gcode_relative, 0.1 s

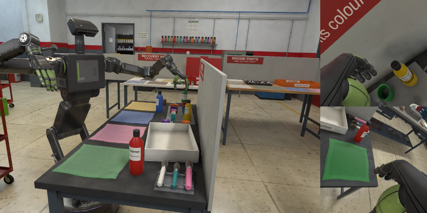R 369 -386 304, 0 0 -100, 100 0 0, 96, tips 15 -12 123, 21 106 124, 4 106 125, -13 107 122, -28 104 102. L 556 429 223, 2 0 -100, -86 -50 -2, 52, tips 15 -14 124, 21 -80 126, 4 -80 125, -13 -80 122, -28 -83 109. Base. Camera 1360 -832 481, -59 76 -25, 78 62 4

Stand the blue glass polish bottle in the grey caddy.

T2 G91 G1 X-19.6 Y3.3 Z0.3
